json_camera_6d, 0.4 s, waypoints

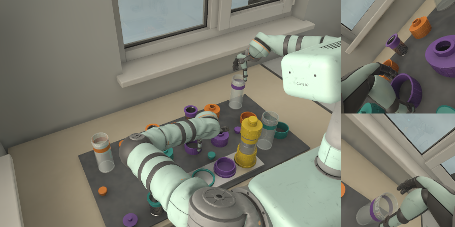R 287 -166 1266, 2 76 65, -31 -61 73, 73, tips 13 -4 105, 18 82 105, 3 82 105. L 88 113 1168, 2 76 65, 46 57 -68, 61, tips 13 -3 104, 18 -77 105, 4 -77 105. Base. Camera 886, -3 -76 -65
{"right": {"position": [0.287, -0.166, 1.266], "rotation": [-0.950, 0.218, -0.222, -0.310, -0.610, 0.729], "gripper": 0.073, "thumb": [0.013, -0.004, 0.105], "index": [0.018, 0.082, 0.105], "middle": [0.003, 0.082, 0.105]}, "left": {"position": [0.088, 0.113, 1.168], "rotation": [0.888, -0.313, 0.338, 0.460, 0.566, -0.684], "gripper": 0.061, "thumb": [0.013, -0.003, 0.104], "index": [0.018, -0.077, 0.105], "middle": [0.004, -0.077, 0.105]}, "base": [0.000, 0.000, 0.000]}

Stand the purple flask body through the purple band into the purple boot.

{"right": {"position": [0.287, -0.166, 1.266], "rotation": [-0.950, 0.219, -0.221, -0.310, -0.610, 0.729], "gripper": 0.073, "thumb": [0.013, -0.004, 0.105], "index": [0.018, 0.082, 0.106], "middle": [0.003, 0.083, 0.105]}, "left": {"position": [0.088, 0.085, 1.134], "rotation": [0.887, -0.314, 0.338, 0.460, 0.566, -0.684], "gripper": 0.046, "thumb": [0.013, -0.014, 0.104], "index": [0.018, -0.070, 0.105], "middle": [0.004, -0.073, 0.105]}, "base": [0.000, 0.000, 0.000]}
